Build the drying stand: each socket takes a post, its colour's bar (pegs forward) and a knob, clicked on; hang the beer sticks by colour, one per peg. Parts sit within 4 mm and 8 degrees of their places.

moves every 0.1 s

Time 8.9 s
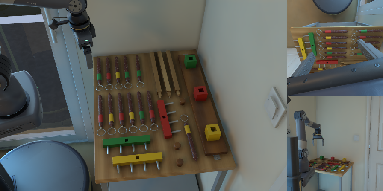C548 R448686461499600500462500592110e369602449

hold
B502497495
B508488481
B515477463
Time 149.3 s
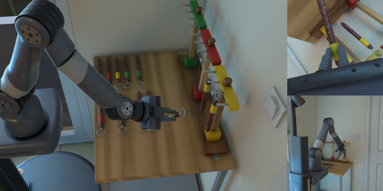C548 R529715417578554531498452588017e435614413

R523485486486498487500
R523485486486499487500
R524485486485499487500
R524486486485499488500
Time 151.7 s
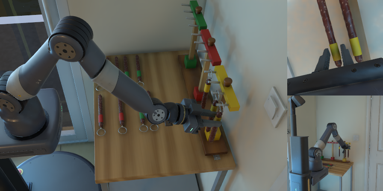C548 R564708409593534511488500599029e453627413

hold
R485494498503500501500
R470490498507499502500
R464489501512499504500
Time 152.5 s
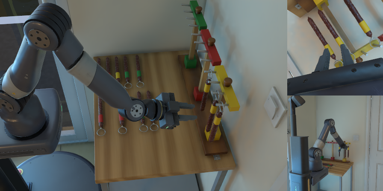C548 R542705415588539526487466593029e440617413

R473508525516498509500
R476509527516498509500
R477510529516498510500
R478510529515499510500
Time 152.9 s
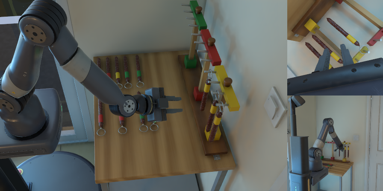C548 R532709427582543538492443582029e437615415

R478510529515499511500
R479511529515499512500
R479511529514499512500
R479512529513499513500
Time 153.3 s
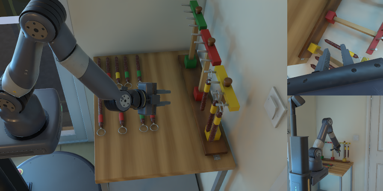C548 R523714440573548549503426568029e436614418

R480511529513500513500
R480511528513500514500
R480512528512500514500
R479512529511500515500
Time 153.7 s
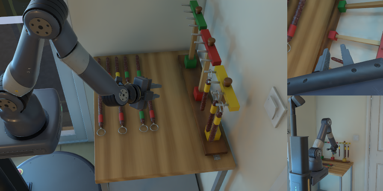C548 R514720453563552558520417553029e437614421

R480511528510500515500
R480511528510501515500
R479512529510501516500
R479511528509501516500
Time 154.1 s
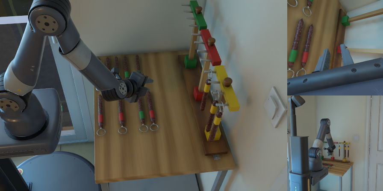C548 R505725466551556565541418540029e439615426

R480511528508501516500
R480511528507502516500
R479512528507502517500
R479512527506502518500
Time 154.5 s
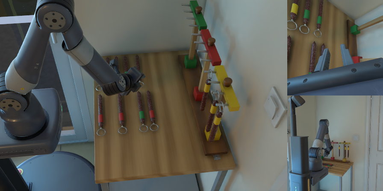C548 R497730478538560570562427530029e441617431

R480511527505502518500
R480511527504502518500
R480511527504502517500
R479511527503503517500
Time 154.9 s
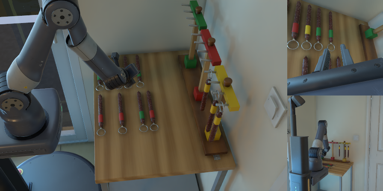C548 R488735490524564573580444523029e443619438

R479512527502503518500
R480512526501503518500
R480512525501504518500
R480512525500504518500
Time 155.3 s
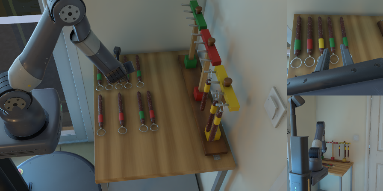C548 R479741502509568573593469518029e445622446

R480512526499503518500
R480514525499503518500
R481515522498504517500
R486518516498504514500
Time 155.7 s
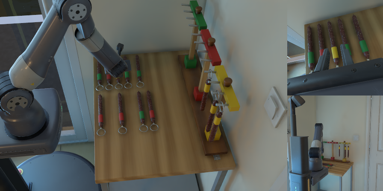C548 R471748513495570571599494513029e447627455

R491518509498502509500
R496512503499501505500
hold
hold
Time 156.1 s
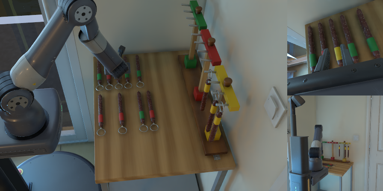C548 R470752515491571570599501511029e450631459

hold
R500509500
R500519500501500499500
R500521500
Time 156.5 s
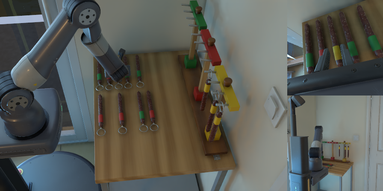C548 R470758515492570570599500511029e452635460

R500517499
R499513499
R499509499
R499504499
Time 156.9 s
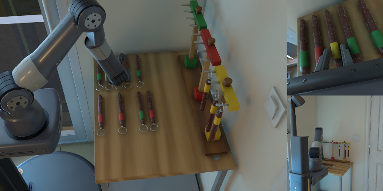C548 R470763515492570571599500511029e456640462

hold
R500499499
R500499499500500500486
hold
hold
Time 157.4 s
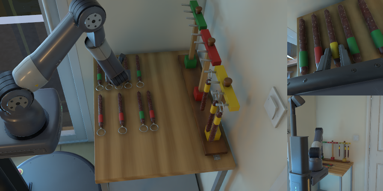C548 R470763515492570571599500511018e456640462

hold
hold
hold
R502485496498497497500
R505472491496495494500
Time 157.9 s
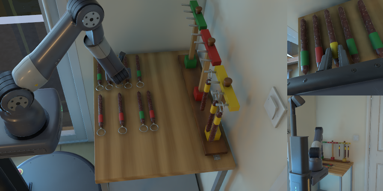C548 R471759514492572569599497514017e454638461

R510469484493493491500
R515474479492490489500
R519476476491489488500
R519477475491490489500
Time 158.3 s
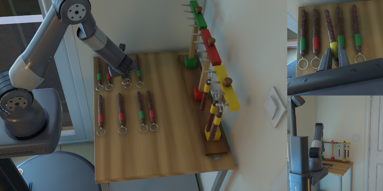C548 R478748505495581558594485529017e447626454

R519477475491490488500
R520478474490489488500
R521479474490489488500
R521480474491490488500
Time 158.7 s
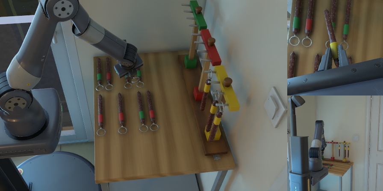C548 R487739494502589546584474547017e440619447

R520480474491489488500
R521480473491489488500
R521481473491490489500
R522480473491490488500
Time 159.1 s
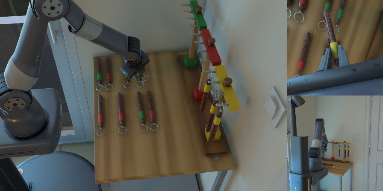C548 R496730482512593534570468564017e435615442

R522481473491489488500
R522482473490489488500
R523483472490490488500
R523483472491490488500
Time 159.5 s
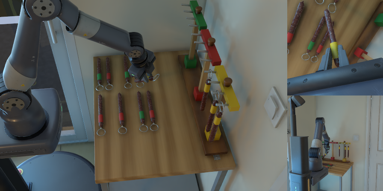C548 R507723470524594523552467579017e431612438

R523483472491490488500
R524484472491490488500
R524485472491489488500
R525485472491489488500
